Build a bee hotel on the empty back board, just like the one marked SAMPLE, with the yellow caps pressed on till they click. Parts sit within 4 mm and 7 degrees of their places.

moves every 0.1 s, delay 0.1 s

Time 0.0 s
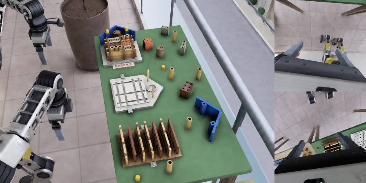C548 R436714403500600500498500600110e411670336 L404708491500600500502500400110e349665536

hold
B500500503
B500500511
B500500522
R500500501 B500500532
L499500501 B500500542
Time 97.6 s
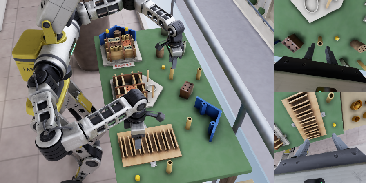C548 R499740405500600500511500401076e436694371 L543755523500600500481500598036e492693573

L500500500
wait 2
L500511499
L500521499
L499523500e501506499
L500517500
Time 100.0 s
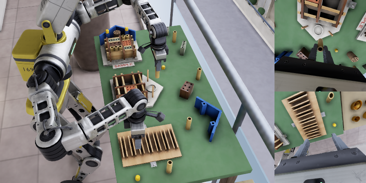C548 R499740405500600500511500401076e436694371 L521746507501600500480501598020e490686573

L454485467
L461496472
L477507483500500501500
L492513494
L499511499
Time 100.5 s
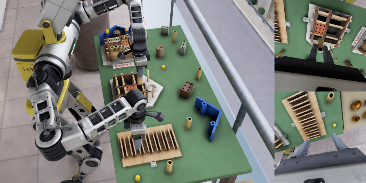C548 R499740405500600500511500401076e436694371 L502742493501600500480500598020e491680564

L500506500
hold
hold
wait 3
L500504500
L500508500
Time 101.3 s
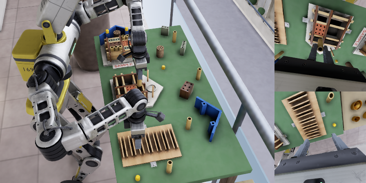C548 R499740405500600500511500401076e436694371 L502745493500600500480500598020e491682564

L500513500
L500517500e502505496
L500522500e502507497
Re499498500 L500526500
L500522500
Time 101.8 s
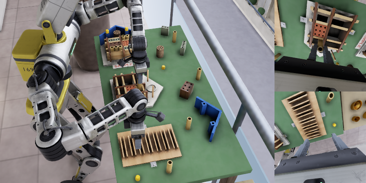C548 R499740405500600500511500401076e436694371 L502752493500600500480500598020e492685563

L500514500
L499508500
hold
hold
L500500500500500500510
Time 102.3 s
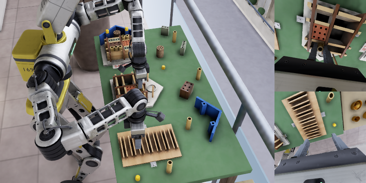C548 R499740405500600500511500401076e436693371 L501761493500600500480500598020e493688563

hold
hold
hold
L501495500
L501487500
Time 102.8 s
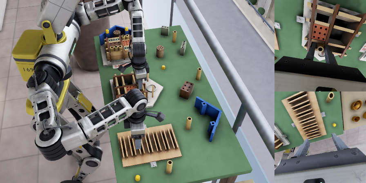C548 R499740405500600500511500401076e436693371 L501760493500600500480500598030e493688563

L510481500500504500508
L527480501499510499500
L543486502499515498511
L552495503499519497500
L556502502499521496510
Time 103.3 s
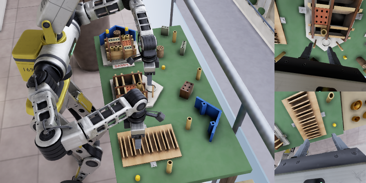C548 R499740405500600500511500401076e436693371 L516752494502600499498501600050e493686563

L557504502499521496500
L558504503499521496511
L558503503499521496500
L554505502500520495509
L547508501500517495500
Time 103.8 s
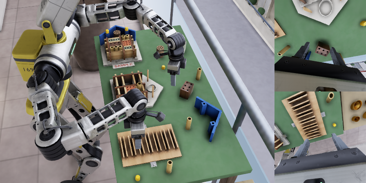C548 R499740405500600500511500401076e436693371 L547754496507600495537502593079e495694554

L536511501500513496500
L519513501500507498500
L507511500
L502507499
L501504500
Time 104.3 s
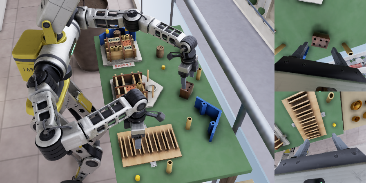C548 R499740405500600500511500401076e436693371 L560759496510599493552501586080e495701541

L500502500
hold
hold
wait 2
L500509499
L500517499
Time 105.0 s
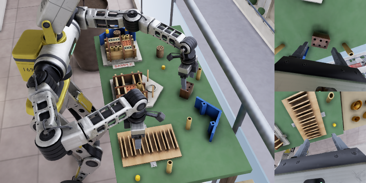C548 R499740405500600500511500401076e436693371 L560760496510599493551501586080e495701541

L499518499500499500500
L500513500
L500508500
hold
L500500500
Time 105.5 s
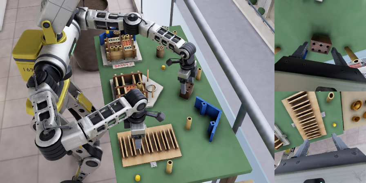C548 R499740405500600500511500401076e436693371 L560768496510599493551501586080e495705540

L500499500500500499460
L500499500500500499460
L500500500500500500460
L500500501500500501490
L500500500500500500490
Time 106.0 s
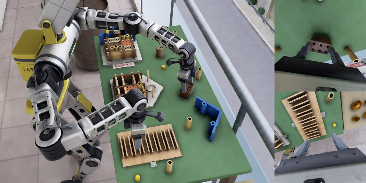C548 R499740405500600500511500401076e436693371 L560767496511599494551500586065e495705541

L500500500500500500490
hold
hold
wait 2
L500489500
L498477500
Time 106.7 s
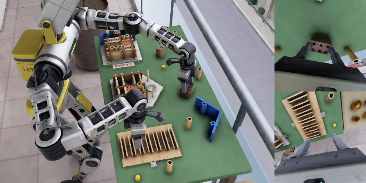C548 R499740405500600500511500401076e436693371 L560767496510599494551500586065e495705541

L489462501500497500500
L478455503500493500500
L466461505500490501500
L457473505500488501500e495471536
L449480506500485501500e493474534
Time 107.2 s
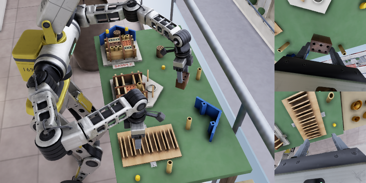C548 R499740405500600500511500401076e436693371 L551749497511599495543500591065e495693553

L443483507500483501500
L440485507500483501500
L439485507501483502500
L439485507500482502500
L440486508500482501500
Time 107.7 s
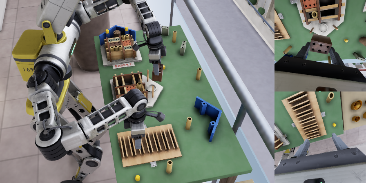C548 R499740405499600500511500401076e436693371 L523740500512599498516500599065e490680569

L443492508500483501500e489481510
L447500506500485500500
L460513504501488500500
L476525503500493501500
L489528501500497501500
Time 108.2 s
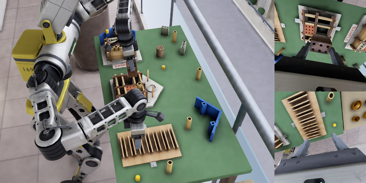C548 R499740405500600500511500401076e436693371 L491738504513599502484500599065e485672574

L496521500
L498513500
L499507500
hold
hold
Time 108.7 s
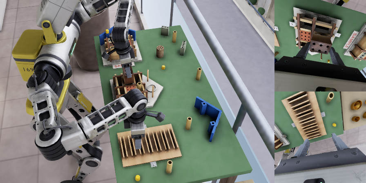C548 R499740405500600500511500401076e436693371 L488748504512599502481500598065e487676573

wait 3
L500503500500499500500
L500507499
L500511499
L500513500
L500518500
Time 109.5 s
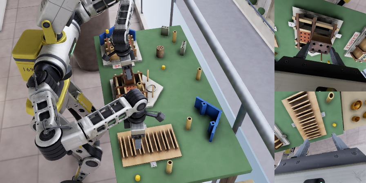C548 R499740405500600500511500401076e436693371 L488751504512599503480500598065e488678572

L500523500
L500519500
L500513500
hold
hold
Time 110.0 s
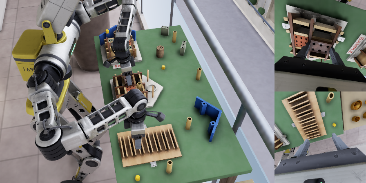C548 R499740405500600500511500401076e436693371 L488761504512599503480500598065e490683570

hold
L500500500500500500510
L500500500500500500509
hold
hold
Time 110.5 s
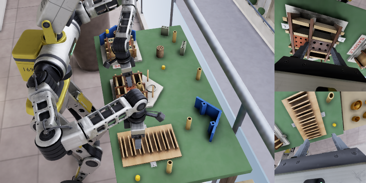C548 R499740405500600500511500401076e436693371 L488761504512599503481500598074e490683570

L500496502
L502487506500501500500
L509485519500503501495
L518492537500505502500e483498542
L524498551500507502496
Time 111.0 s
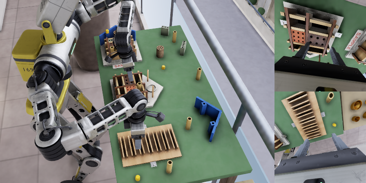C548 R499740405500600500511500401076e436693371 L491756510511599502484500599069e488682576

L525500555501508502500
L526500555501508501496
R500500500 L526500555501508501500
L526501556501508502496
L526501556501508502500e472509528
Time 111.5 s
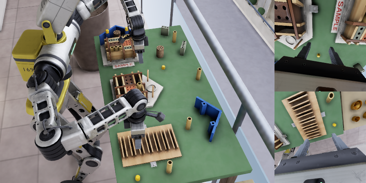C548 R499740405500600500511500401076e436693371 L505756541508600501498499600057e473687603

L526500556501509501495e476506520
L526500555501509501500
L526500555501508502496
L527500555501508502500
L527501555500508501496
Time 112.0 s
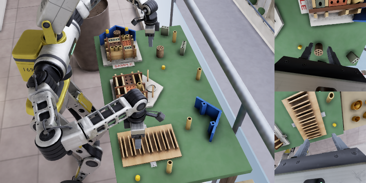C548 R499740405500600500511500401076e436693371 L518757569505600501513499599048e460692614

L526501555500508501500
L526500555501508501496
L527499555501508501500e511499493
L527500553501508501496e516499489
L526500550501508501500e522500484
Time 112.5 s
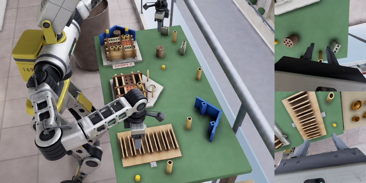C548 R499740405500600500511500401076e436693371 L533757603501600500529500596036e461694614

L519503538500507501500
L511507520
L506508508
L504505503501501499500
L502502500
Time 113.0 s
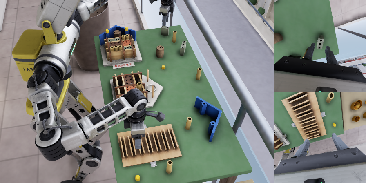C548 R499740405500600500511500401076e436693371 L540760618500600499536501593036e469696608

hold
hold
hold
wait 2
L500509499500499500500
L500518499
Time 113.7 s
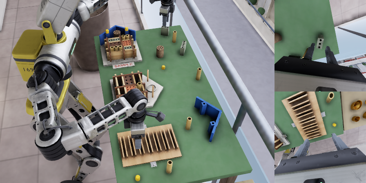C548 R499740405500600500511500401076e436693371 L541760618500600500537500593036e469696608

L500519499500499501500
L500514500
L500508500
hold
hold
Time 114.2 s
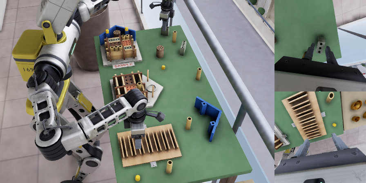C548 R499740405500600500511500401076e436693371 L541768618500600500535500594036e471700607

L500499500500500499464
hold
L500500500500500500500
L500500500
hold
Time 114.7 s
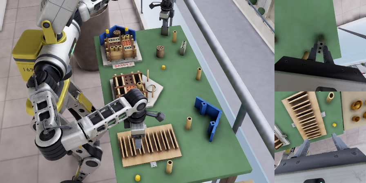C548 R499740405500600500511500401076e436693371 L541768618500600500535500594021e470700607

hold
L500489500
L499477497
L493466485500503500500
L486462470500507500500
L480472457500510500500
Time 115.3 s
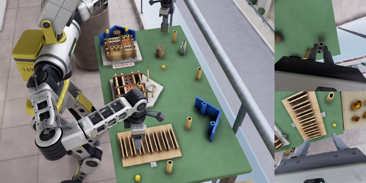C548 R499740405499600500511500401076e436693371 L539759615500600500537500593021e468696609

L475485447500512501500
L474492443500513501500
L473494442499513501500e494495503
L473495442499512501500e499492499
L473495442499512501500
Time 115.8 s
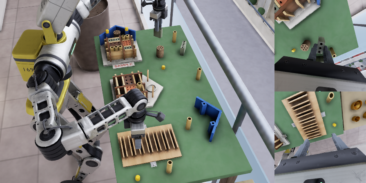C548 R499740405499600500511500401076e436693371 L527749587501600501557499582021e460692614

L473495442499513501500
L473494442500513501500
L473494441500513501500
L473495441499513501500e520486480
L474495442499513500500e522484476
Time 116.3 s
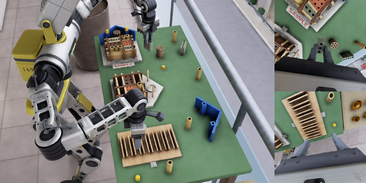C548 R499740405500600500511500401076e436693371 L512746555500600501575499566021e465687609

L474495442499513500500e524485471
L473495442499513501500e526485464
L473494442499513501500
L473494442500513500500
L474495442500512500500
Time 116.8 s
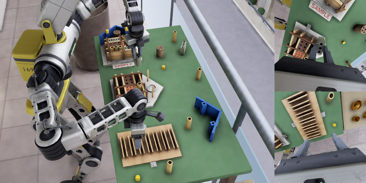C548 R499740405500600500511500401076e436693371 L497742523500600500589500545021e479678592

L474495442499512501500e518488447
L474496444499512501500
L477504451499511500500
L482514460499509500500
L491517477499505500500
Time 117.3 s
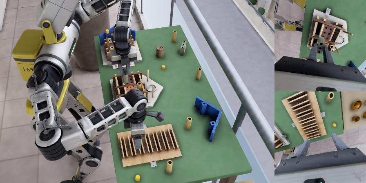C548 R499740405500600500511500401076e436693371 L483741492500600501597500524021e488673563

L498516493
L500511500
L500505500
L500502500
hold
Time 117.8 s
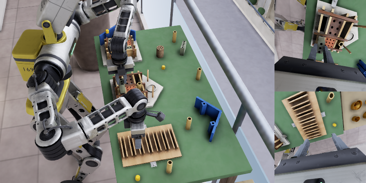C548 R499740405500600500511500401076e436693371 L481748486500600500598500520021e491677556

hold
hold
hold
L500503500
L501507501
L500510501
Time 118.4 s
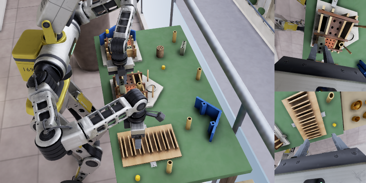C548 R499740405500600500511500401076e436693371 L481749486500600500598500520021e491677556

L500513500
L500519500
L500523500
L500520500
L500513500
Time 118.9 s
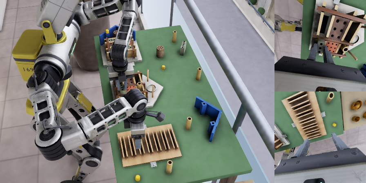C548 R499740405500600500511500401076e436693371 L481759486500600500598500520021e492681554

L500506500
hold
hold
L500500500500501500510
hold
hold
